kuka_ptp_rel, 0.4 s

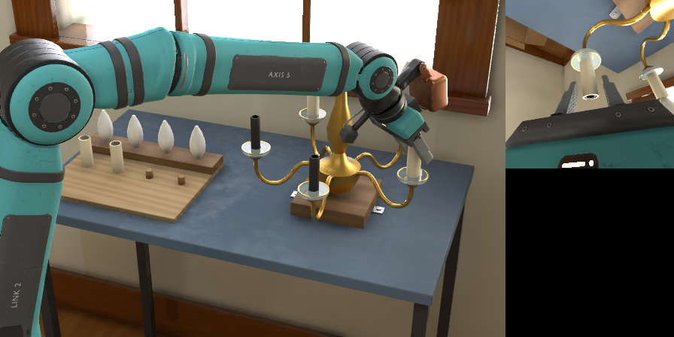R joints 42 11 93 0 41 0, 683 -552 175, 42 -38 -83, 66 75 -1, 44. Base. Camera -699 -711 912, 82 28 -49, 32 -95 -1

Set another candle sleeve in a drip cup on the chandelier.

PTP_REL {A1 -0.87, A2 -3.74, A3 0.51, A4 0.97, A5 3.29, A6 -1.69}
